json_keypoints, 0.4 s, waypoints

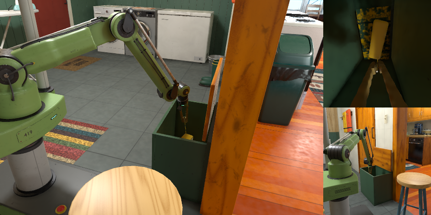R 637 680 367, 10 22 -97, -98 -15 -13, 3. Camera 862 -615 1141, -26 85 -46, 95 31 3
{"arm": {"points": [625.1, 653.9, 483.4, 647.9, 681.9, 368.4, 625.6, 678.5, 365.4]}}

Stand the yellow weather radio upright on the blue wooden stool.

{"arm": {"points": [636.0, 613.1, 520.7, 657.4, 640.7, 405.5, 637.8, 637.7, 402.9]}}
